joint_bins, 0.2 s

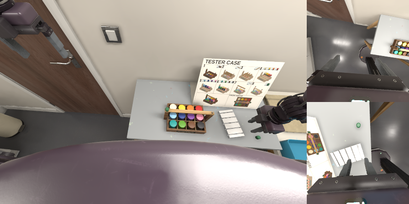R joints 98 103 -117 110 -72 -8 12, 291 -492 145, -1 0 -100, -99 11 1, 40. L joints -10 139 23 108 -77 47 128, 421 332 473, 0 0 -100, 0 -100 0, 110. Torso joints 885. Base. Head 0 62. Camera 118 -1 727, 47 0 -88, 0 -100 0

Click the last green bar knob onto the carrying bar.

121 133 132 102 134 138 100 92 128 128 128 128 128 128 128 255 128 128 128 128 128 128
